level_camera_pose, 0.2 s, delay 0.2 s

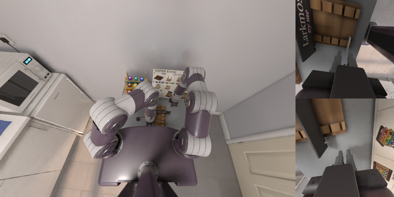R 233 853 416, 0 100 1, 10 -1 99, 13. L 15 841 240, 0 100 0, -10 0 -100, 22. Base. Head 0 60. Camera 924, 0 87 50, 100 0 0
R558713354500600501510499599013 L504710310500600500490500400022 B500500500 E500500

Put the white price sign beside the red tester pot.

L509712307
